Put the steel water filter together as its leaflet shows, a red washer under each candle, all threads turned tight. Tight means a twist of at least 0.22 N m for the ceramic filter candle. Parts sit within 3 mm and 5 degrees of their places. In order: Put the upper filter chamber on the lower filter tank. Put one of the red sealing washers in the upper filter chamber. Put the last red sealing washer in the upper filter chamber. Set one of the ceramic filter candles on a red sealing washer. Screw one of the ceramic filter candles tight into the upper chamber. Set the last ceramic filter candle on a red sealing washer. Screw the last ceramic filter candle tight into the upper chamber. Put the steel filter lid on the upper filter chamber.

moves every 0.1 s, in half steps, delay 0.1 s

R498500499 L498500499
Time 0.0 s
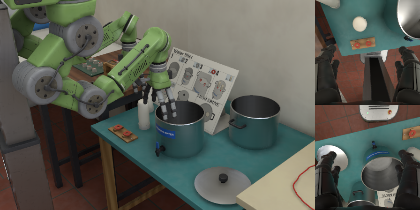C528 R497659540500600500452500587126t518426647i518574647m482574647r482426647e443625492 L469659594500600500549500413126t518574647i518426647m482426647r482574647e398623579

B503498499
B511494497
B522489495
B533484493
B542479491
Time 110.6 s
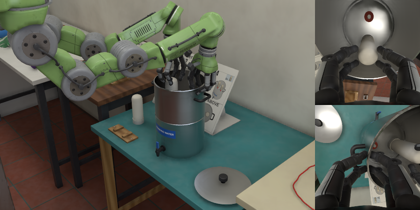C528 R535649553487598512430483569000t519495645i518506646m482506646r482494645e474600511 L510648578500600500432500427037t518526646i518474647m482473647r482527647e437612571

L493498501500522500500t501500500i500501500m500501500r500498500
L493498501500546500500t500495498i500510496m500510497r500488496
L493498501498570499500t500488495i500519492m500519493r500479492
L493496501498588499500t500486495i500520492m500520492r500477491
L493496501500600500500i500521491m500522491r500476490
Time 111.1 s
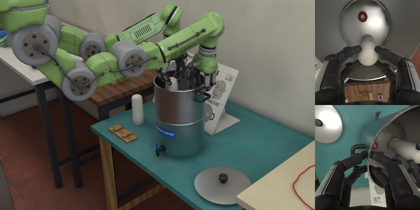C528 R535649553487598512430483569000t519495645i518506646m482506646r482494645e474600511 L510649578500600500412500453025t519521645i518480646m482478646r482523646e437612572

L493496501500604500500t500486495i500523490m500524490r500473489
R494496499 L493496501500604500500t499485493i500526488m500527488r500471487
L493496501500606500500t499484494r500470487
L493496501500606500500t499486494i500525489r500471488
R495494502 L493496501500604500500m500526489r500472488
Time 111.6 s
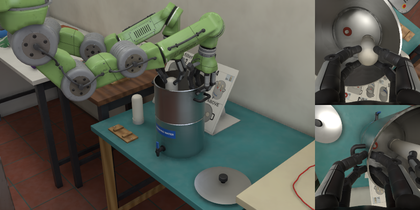C528 R534649553487598512430483570000t519495645i518506646m482506646r482494645e473600511 L510649578500600500411500546022t519519645i518480646m482478646r482523646e437612572

L494496499500604500500i500524489m500525489
L496496500500606500500t499487495i500523490r500473489
L496496500500606500500
L496496500500606500500
L495496498500604500500m500524490
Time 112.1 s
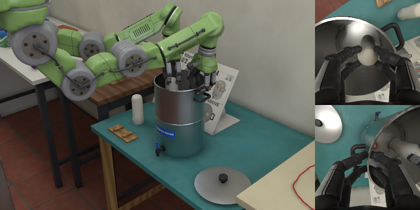C528 R535649553488599512430483570000t519495645i518506646m482505646r482494645e474600512 L510649578500600500489500599022t519519645i518481646m482479646r482524646e436611572

L495496498500594500500
L496496498500582500500
L496496498500568500500t500488495i500522490m500523490r500474489
L495496496500552500500
L495496496500540500500i500522491r500475490
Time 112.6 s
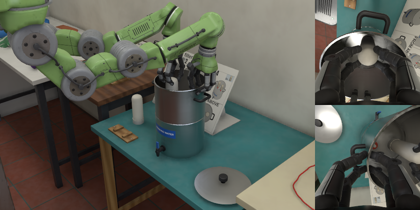C528 R535649553488599512430483570000t519495645i518506646m482505646r482494645e473600511 L510649578500600500565500576022t519519645i518480646m482479646r482523646e435609572

L495496496500530500500
L495496498500518500500r500474490
Lm500522491e510506502
hold
hold
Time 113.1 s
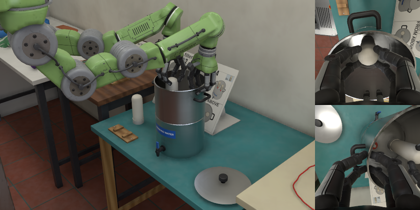C528 R535649553488599512430483570000t519495645i518506646m482505646r482494645e473600511 L510649578500600501581500559023t520519645i518480646m482479646r482523646e435609571

L495500498500508500500
L495502498500516500500
L495502498500524500500i500521491m500521491r500475490
Rt499528482i500456459m500457460r500541469 L496502498500528500500
L496502498500520500500
